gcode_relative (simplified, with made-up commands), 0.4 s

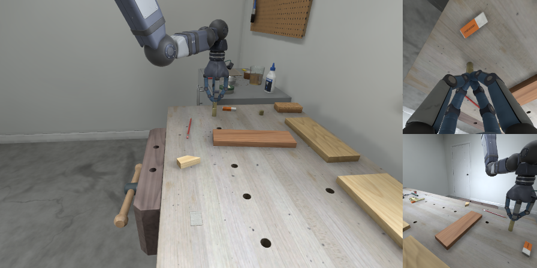R 297 291 81, 0 0 -100, -1 -100 0, 0, tips 0 -7 148, 10 0 148, 1 8 148, -9 1 149. Base. Camera 185 -559 366, 6 88 -47, 100 -6 2

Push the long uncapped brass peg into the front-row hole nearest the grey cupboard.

G91 G1 X-0.1 Y0.4 Z-27.2
